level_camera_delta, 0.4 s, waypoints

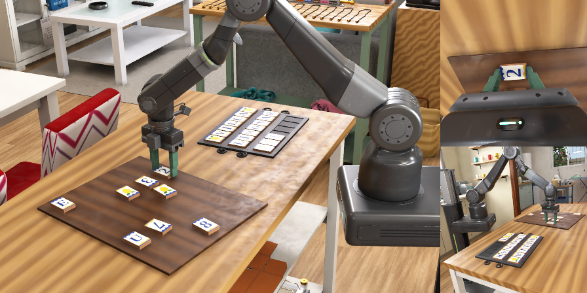R -169 810 1557, 0 100 0, 79 0 -61, 55. Camera 834, -1 43 90, 100 2 0

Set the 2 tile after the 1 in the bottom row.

R504483503500499500487
